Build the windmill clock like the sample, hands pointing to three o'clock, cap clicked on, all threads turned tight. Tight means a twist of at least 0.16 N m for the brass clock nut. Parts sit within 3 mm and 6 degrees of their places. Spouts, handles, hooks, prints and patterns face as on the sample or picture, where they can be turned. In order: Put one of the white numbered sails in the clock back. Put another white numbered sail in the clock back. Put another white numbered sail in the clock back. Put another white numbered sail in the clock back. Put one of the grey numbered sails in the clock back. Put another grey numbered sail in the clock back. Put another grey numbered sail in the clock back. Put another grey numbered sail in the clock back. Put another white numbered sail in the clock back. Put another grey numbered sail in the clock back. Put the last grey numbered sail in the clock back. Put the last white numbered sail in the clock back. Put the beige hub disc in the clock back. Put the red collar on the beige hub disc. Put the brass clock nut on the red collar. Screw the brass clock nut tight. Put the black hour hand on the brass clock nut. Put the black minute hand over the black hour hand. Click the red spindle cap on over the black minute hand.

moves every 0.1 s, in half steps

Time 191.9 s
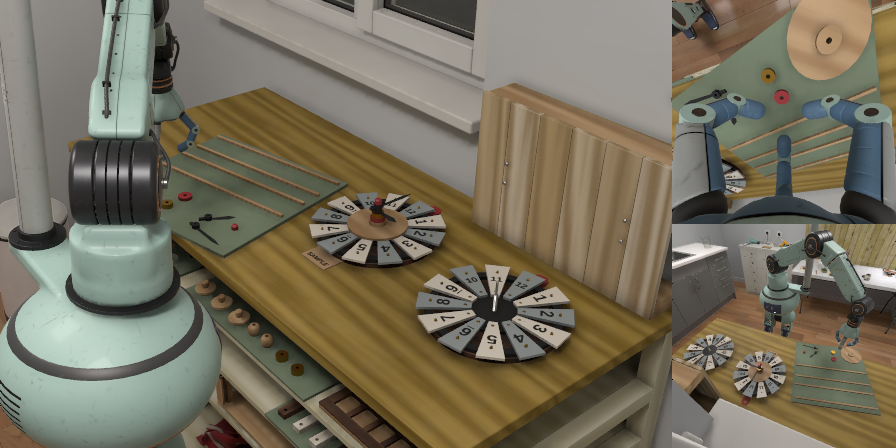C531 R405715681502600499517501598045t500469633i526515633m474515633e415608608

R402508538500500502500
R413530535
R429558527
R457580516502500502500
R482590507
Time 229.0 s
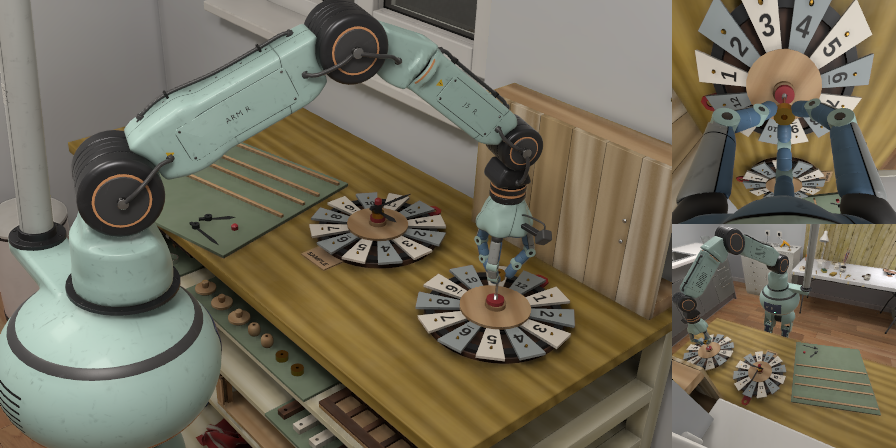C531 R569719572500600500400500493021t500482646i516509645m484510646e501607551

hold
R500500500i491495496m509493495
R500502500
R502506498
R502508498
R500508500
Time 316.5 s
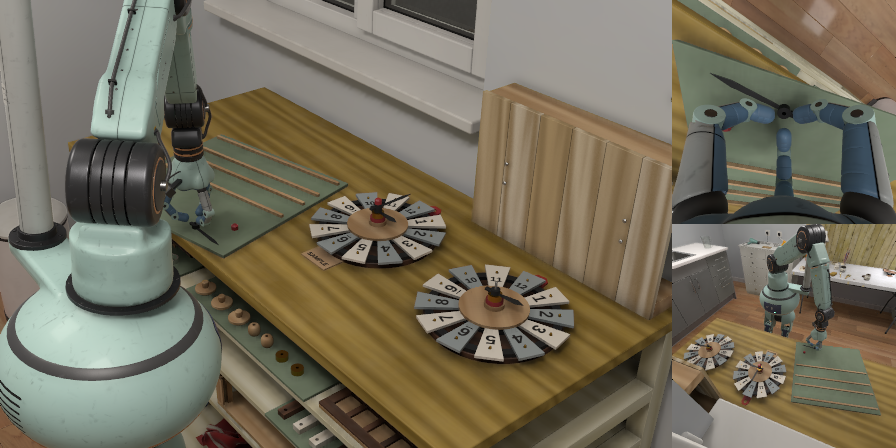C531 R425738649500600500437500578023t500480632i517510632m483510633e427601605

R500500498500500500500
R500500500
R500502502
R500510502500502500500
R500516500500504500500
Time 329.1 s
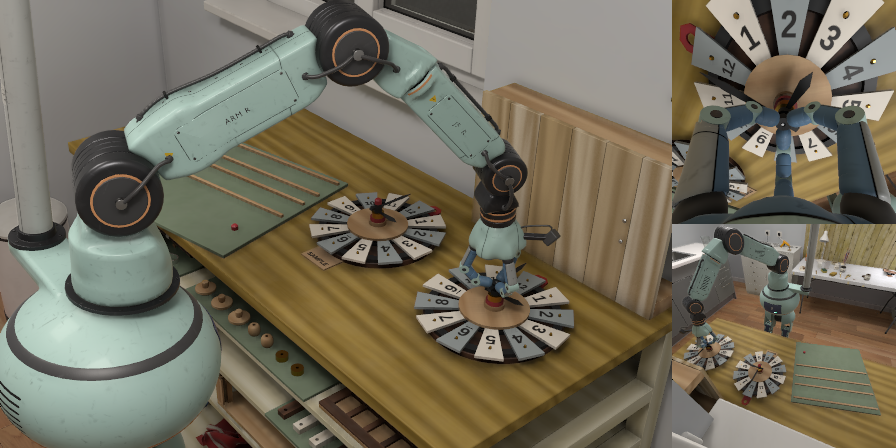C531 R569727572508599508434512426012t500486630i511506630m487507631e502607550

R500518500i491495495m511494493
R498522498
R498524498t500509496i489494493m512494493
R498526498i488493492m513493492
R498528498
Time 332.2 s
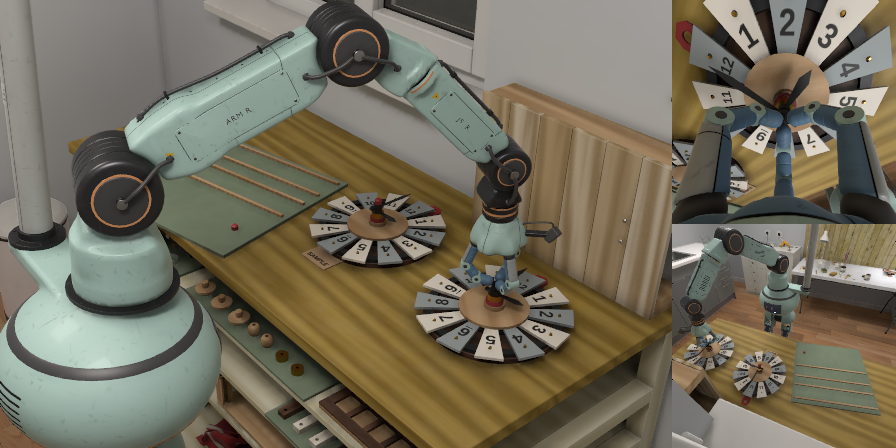C531 R569726572505600505434507426008t500491630i511506632m488506632e502607550

R502504502t500509493i483491485m518490484
R500508500m518491485
R500512500500496502500t500508494i483491486
R500514500500490502500i484492487m518491486
R500518500500488500500i483492487m518491485
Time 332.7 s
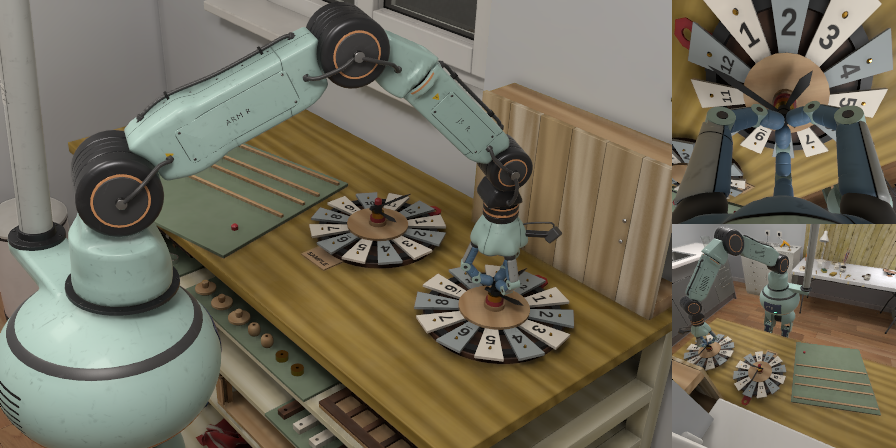C531 R569726572505600505435507424007t500491629i511505631m488506632e502608550

R500520500500488500500m519491485
R500522500500490500500t500509494i483491487
R500524502
R500524502500498502500
R500526500
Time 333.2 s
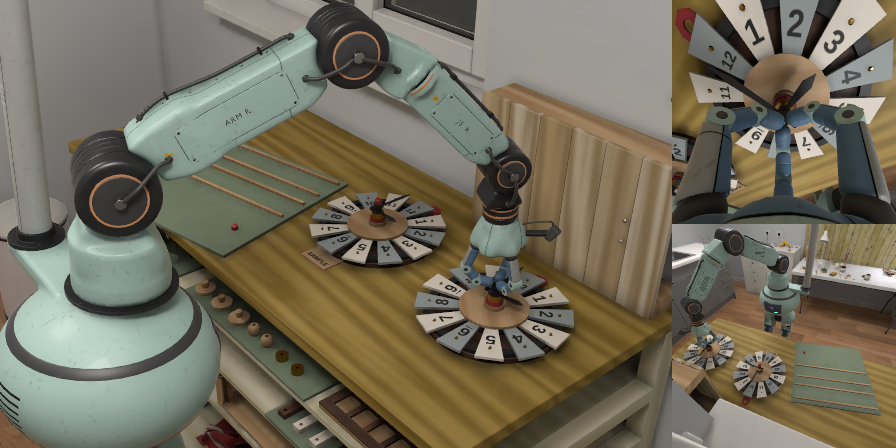C531 R569727572505600506441508419007t500491629i511505631m488506631e502608550

hold
hold
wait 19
R500512500t500506497i487493491m514493490
R500498500t500502499i496498498m505498498
R500484500t500499500i501501500m499501500
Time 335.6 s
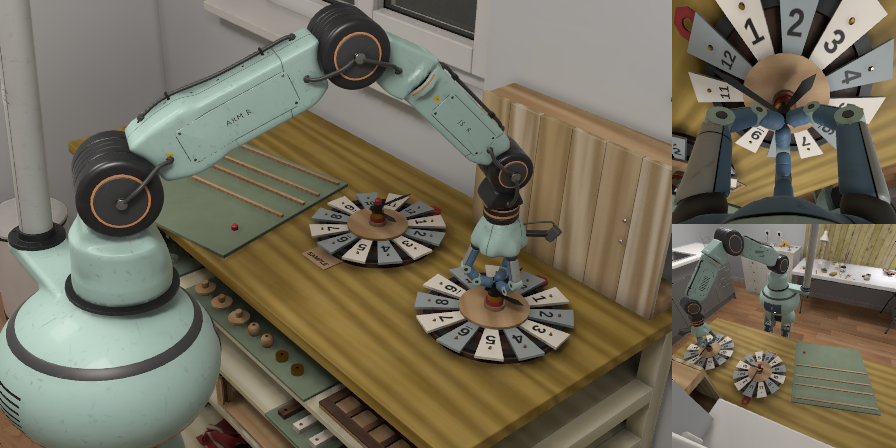C531 R569727572505600506441507419007t500491629i511505631m488506632e502608550

R498466502500498500500t500496500i503502500m497502500
R482446511498496500500t500494501i505503501m495502500
R461444522498494500500t500493502i505503501m496503500
R436464540498488500500t500495503i503502501m497502501
R416492551498484500500t500496503i502502501
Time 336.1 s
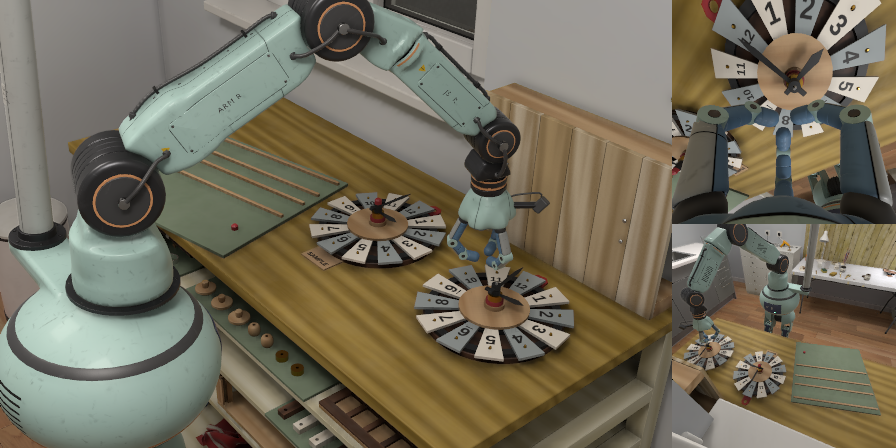C531 R561715577505600505446507416018t500484630i515508632m484508632e495597552

R410508554498484502500t500497502
R408512554498484502500m500501500
R408514556498482502500
R408514556498482502500
R408514554498484502500
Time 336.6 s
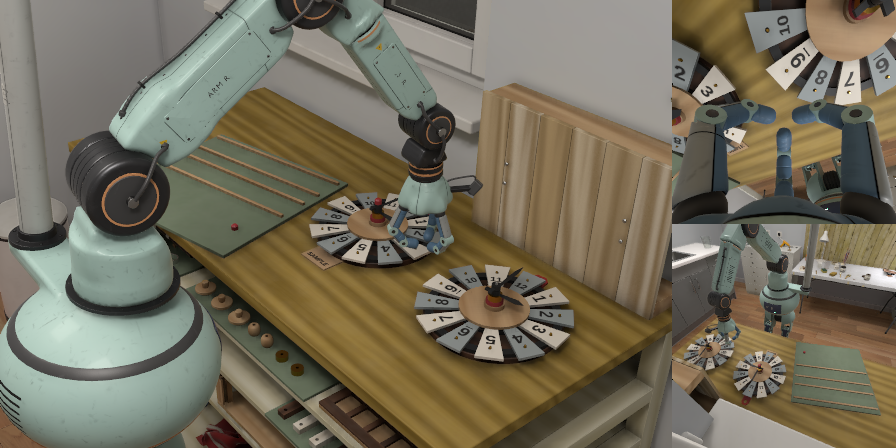C531 R536718592504600503460504408021t500481632i516509632m484509632e484590562

R410512554500484502500
R410512554500484502500
R408514556498482502500
R408514556498482502500
R408512556500484502500
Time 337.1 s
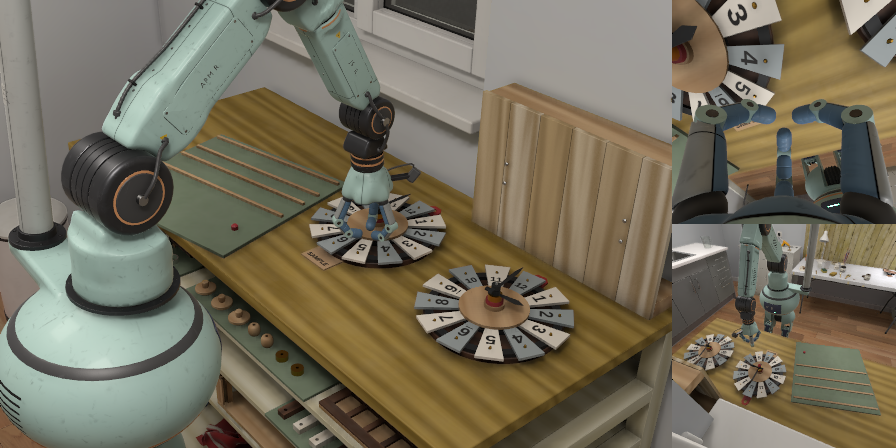C531 R511722607503600502476503403021t500481632i516509632m484510632e474587572

R410512556500484502500
R408512556500484500500
R408514554498484502500
R408514556498482502500
R410512556500482502500
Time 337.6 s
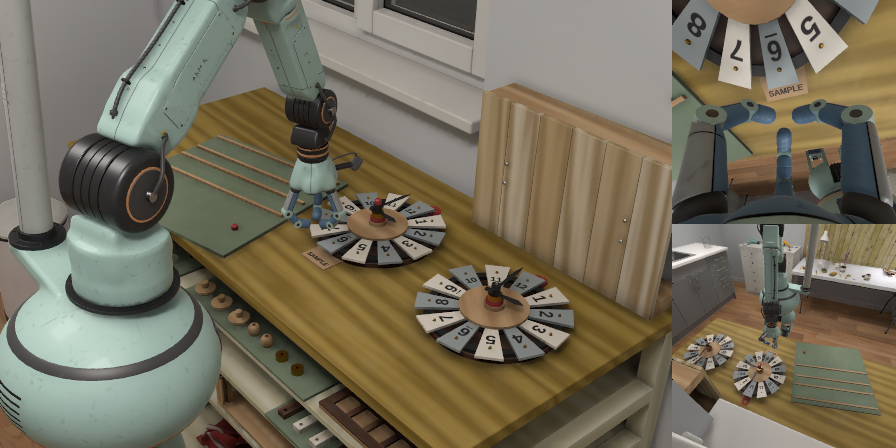C531 R486725623502600501491501400021t500481632i516509632m484510632e462588583

R408512556500484502500
R408512554500484502500
R408512554500482502500
R410512554500482502500
R410516554498484502500
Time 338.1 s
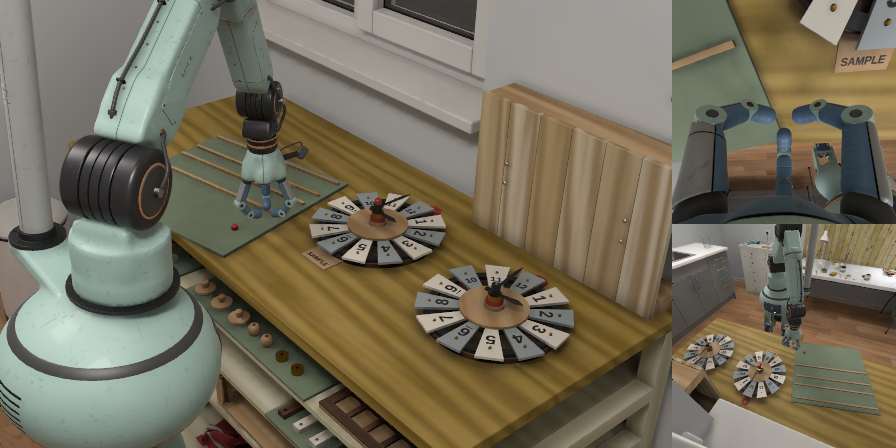C531 R461728638501600500508500400021t500481632i516509632m484510632e448592594

R416526553498486502500
R426538543500488502500
R457540526502492502500
R484534509
R498520500
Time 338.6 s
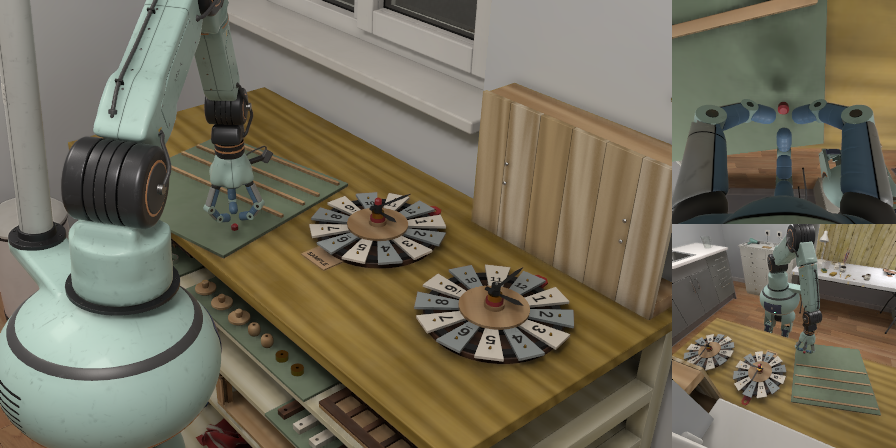C531 R446736648500600499517499401021t500481632i516509632m484510632e440600602

hold
R500500500500500500500
hold
R500502500
R500508500
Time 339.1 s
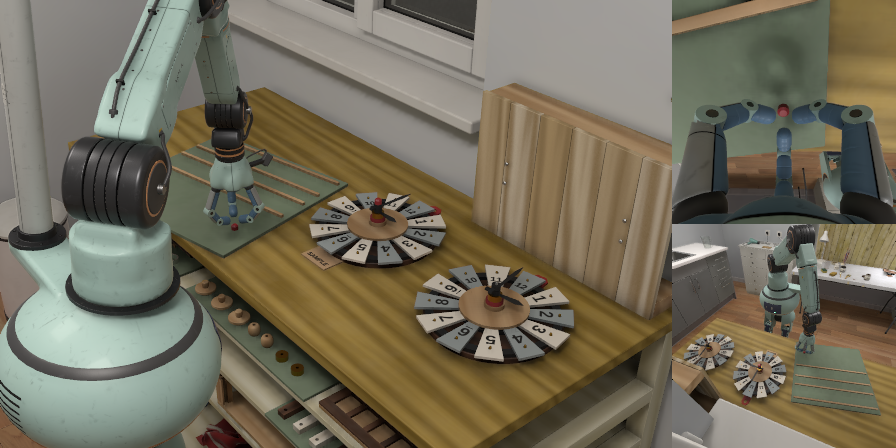C531 R446738647500600499517499401021t500481632i516509632m484510632e440601603

R498516502
R498518502
R500516500
R500512500
hold
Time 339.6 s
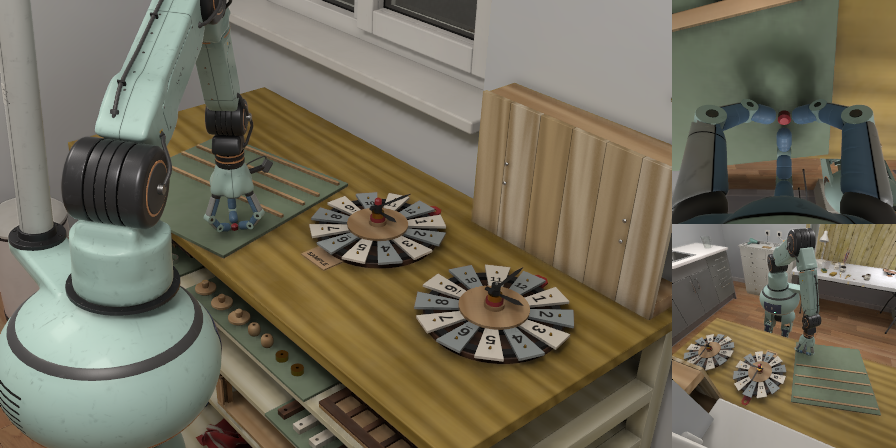C531 R446742648500600499517499401021t500481632i516509632m484510632e440604605

R500502500
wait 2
Rt500505500i496498500m504497500
R500502498
hold
Rt500504500i496498500m504498500
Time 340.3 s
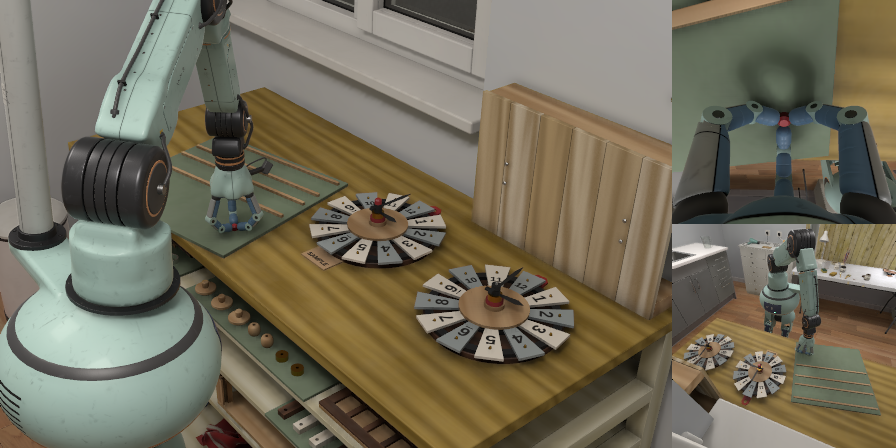C531 R446742647500600499517499401013t500486632i513508632m487507633e440605605

Rt500501500i498499500m502499500
Rt500501499i498499498m503499498
Rt500501498i496498497m504498496
Ri497498497
Rt500503499i496497498m504498498
hold
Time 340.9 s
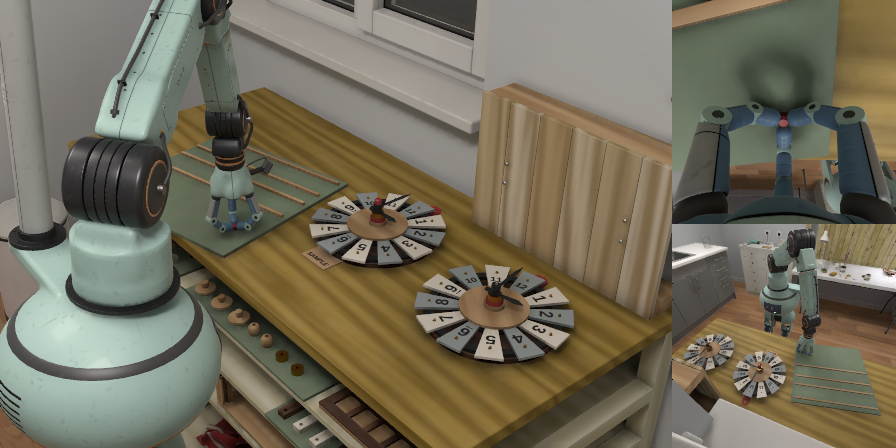C531 R446742647500600499517499401010t500487632i511506631m489506631e440605605

hold
hold
R500492500m503497498
R500478500
R504454496
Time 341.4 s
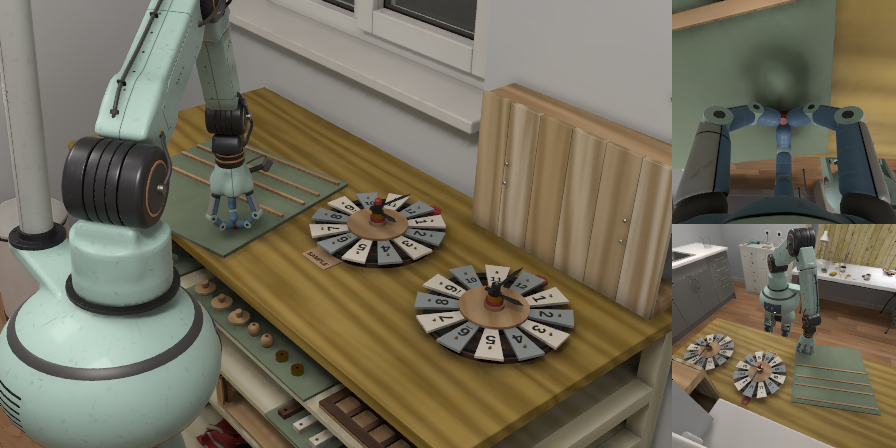C531 R446740647500600500517500401009t500487632i511506632m489506632e440603604

R512426490
R535422479
R564442462498502500500
R582468451498504500500
R590484446498506500500
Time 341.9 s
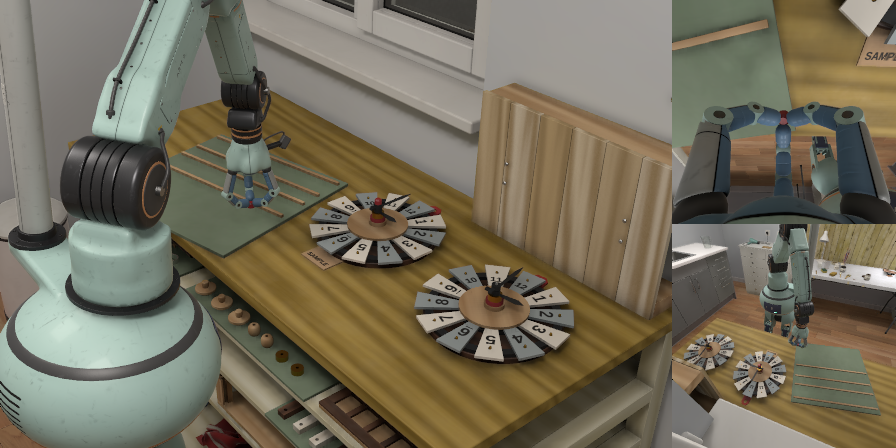C531 R458724640500600500515500401009t500487632i511506632m489505632e446590593

R594492444
R594494444500504500500
R592496444500504500500
R594494444500506498500
R592494446t500503498
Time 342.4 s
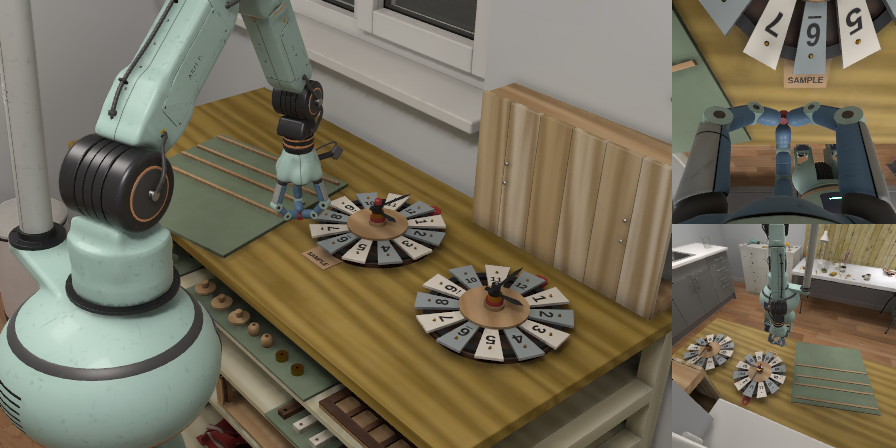C531 R483722624500600500510500401009t500487632i511506632m489505632e460587583

R592494446500504500500
R592494444498504500500
R592494444498506498500
R592494444
R592494446500504498500
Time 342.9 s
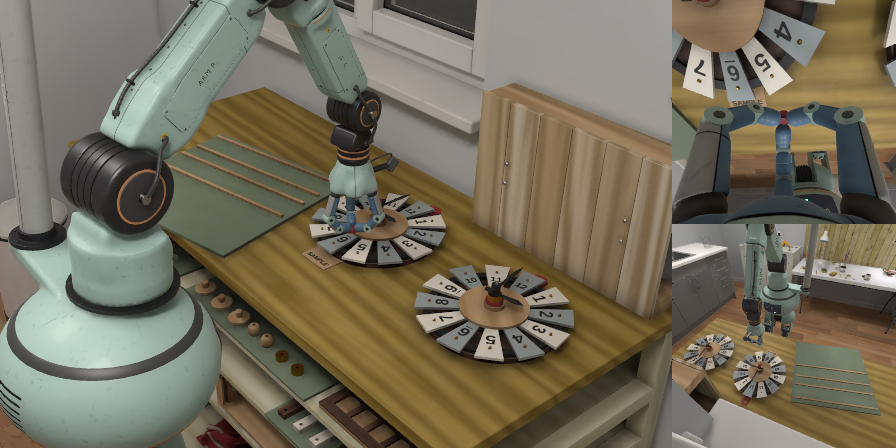C531 R506721610500600499507499400009t500487632i511506632m489505632e473587573

R592494446500504498500
R592494444500506500500
R592494444
R590494444500504498500
R592494444498504498500
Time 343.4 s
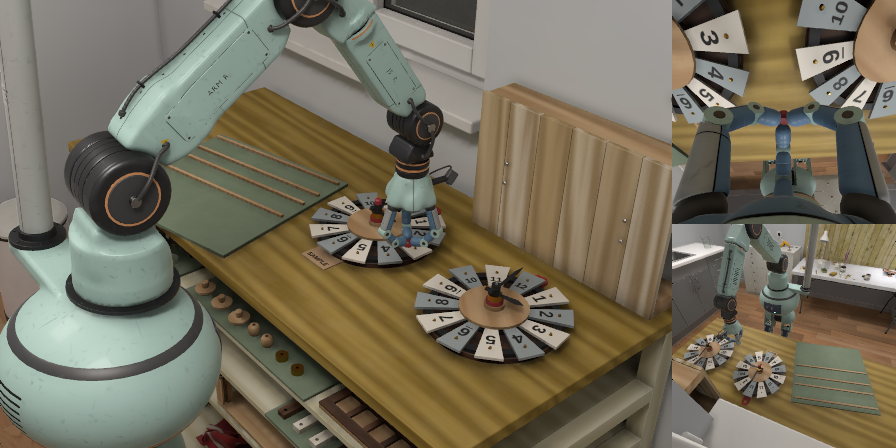C531 R531719595499600500503500400009t500487632i511506632m489505632e485591563

R592494444498506498500
R592494446
R592494446500504500500
R590498446500504500500
R586504447500504498500
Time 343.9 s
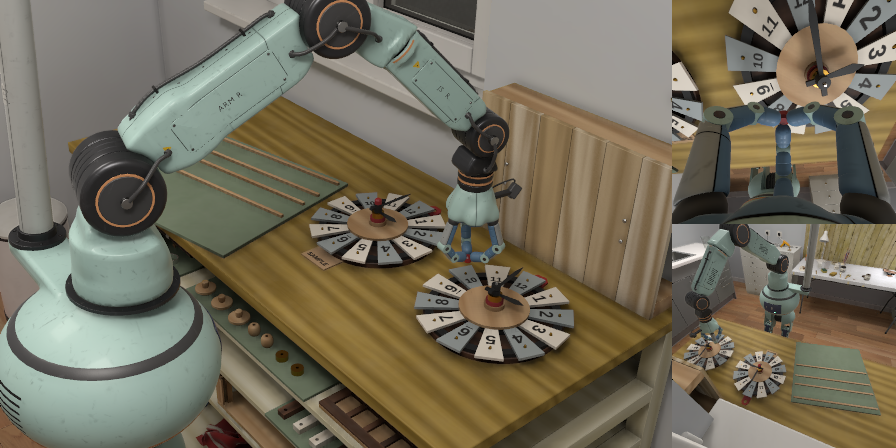C531 R559717578499600500498500400009t500487632i511506632m489505632e496600554

R568514459500504498500
R537524477
R514522493
R504510498
hold
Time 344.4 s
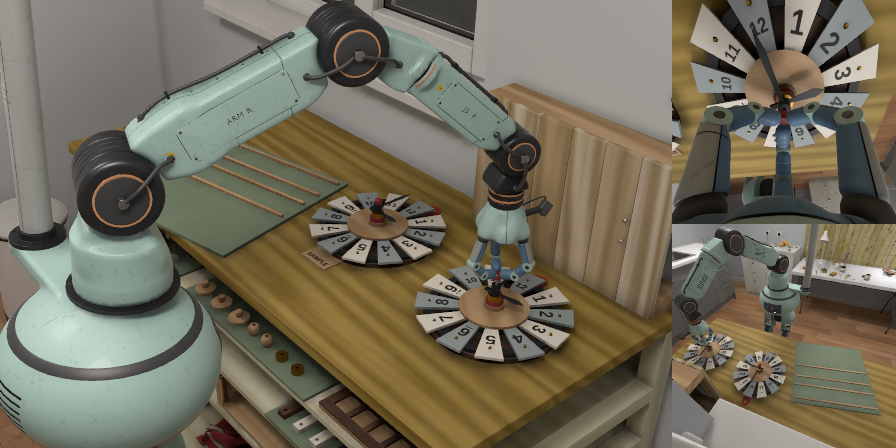C531 R569722572500600500496500400009t500487632i511506632m489505632e502608551

hold
hold
R498504500500500498500
R498508498t500504497m503499499
R498508498
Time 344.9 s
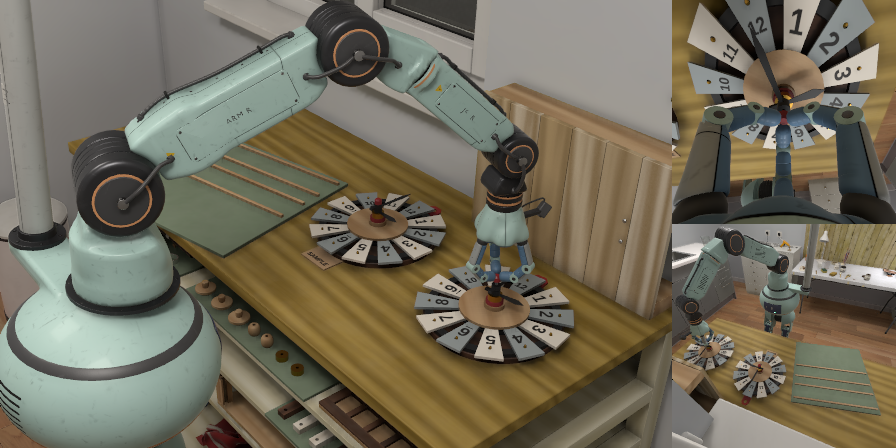C531 R569723571501600500496500400009t500488632i511506632m489506633e502608551

R500508500
R500508500t500502498i497498498
R500508500t500501499i498499499
R500508500
R500506500t500502499i497499498
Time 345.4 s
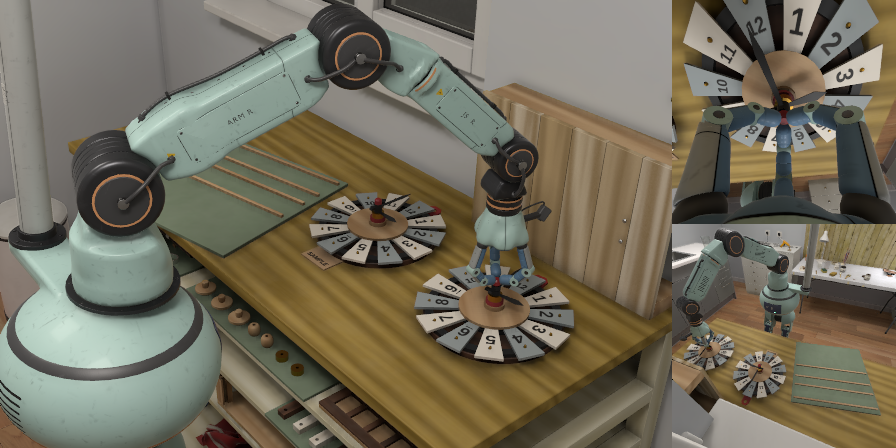C531 R569724572501600500496500400009t500487631i511505632m489506632e502609552

hold
Rt500503499i496499498m503498498
hold
hold
R500506498t500506496i492496495m508495495
R500510500t500510493i487492489m513492490
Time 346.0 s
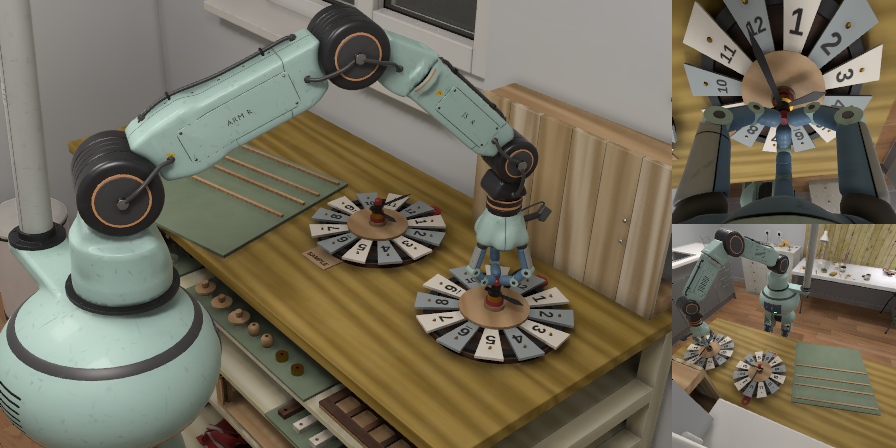C531 R569724572501600500496500400009t500488631i511507632m489506632e502609552

R500514500t500513491i484490486m516490487
R498518500
R498524498t500512492
R498528498m517491486
R500528498
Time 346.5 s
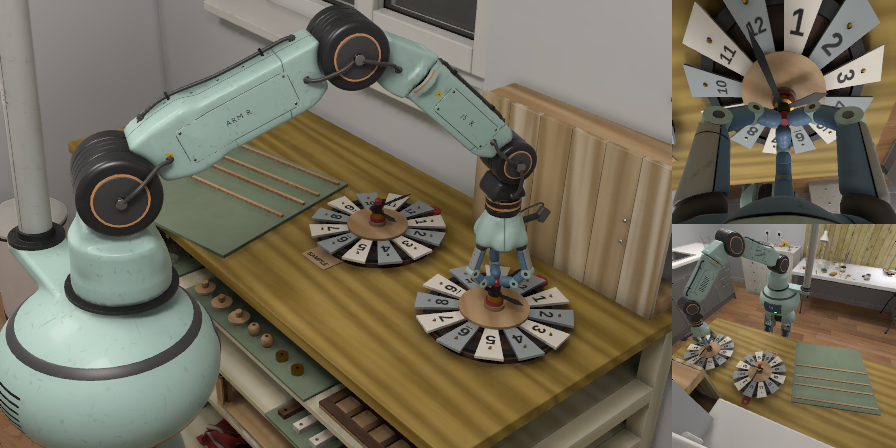C531 R569725572502600500496500400009t500488630i511507631m489506631e503610552

hold
R500522498
R500516498
R500510498
R500504498
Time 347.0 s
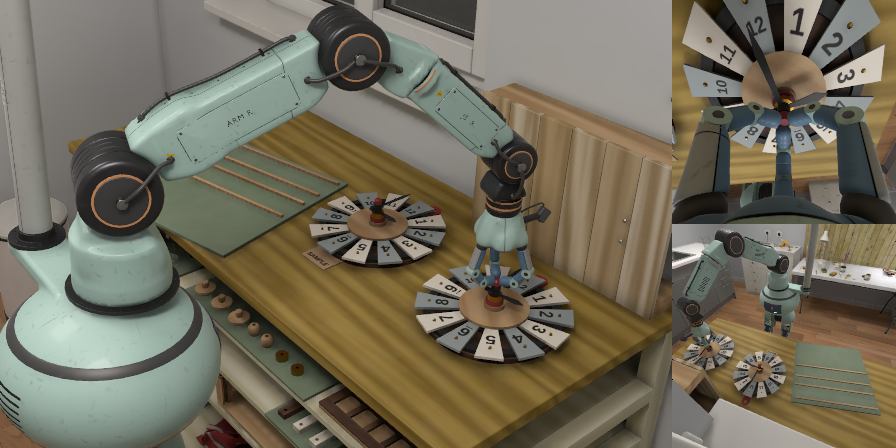C531 R569725572501600500496500400009t500488630i511507632m489506631e502610552

R500504498
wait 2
R500502498t500510495i486492490m514493490
R500500498t500508496i489493492m511494492
R500500498t500506497i491495494m510495494
R500498498t500505497i492495494m508496494
Ri493496495m507497495
Rt500504498i494497496m506497496
hold
Ri495497496m506498496
Rt500503498i496498497m504498497
Rt500501499i499499499m501499499
Rt500499500i501501500m499501500
Rt500497500i503502500m497502500
Rt500494500i505503500m495503500
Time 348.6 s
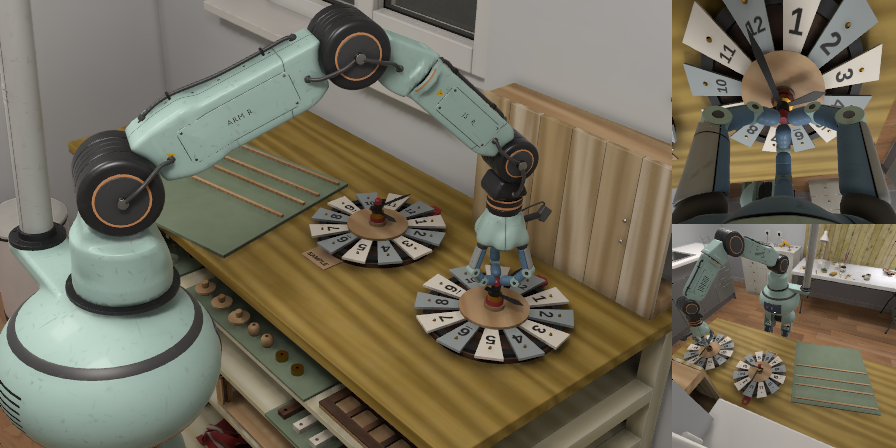C531 R569724571501600500496500400012t500486632i512507632m488506632e502609551

Rt500484500i514508500m486509500
Rt500481506i523513512m477514512
Rt500479512i521512513m480512512
Rt500485512m485509511
hold
